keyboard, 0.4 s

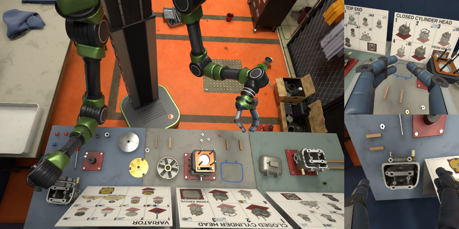R -472 931 74, -1 100 -5, 100 1 -2, 126, tips 0 -75 146, 12 74 147, -12 74 147. L 377 819 301, 11 41 -90, -99 1 -12, 18, tips 0 18 146, 12 -17 147, -12 -17 146. Base. Camera 1080, 4 91 41, 100 -4 0

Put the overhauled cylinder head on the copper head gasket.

R> a4 f24 s19 i2 e2 l1 L> x1
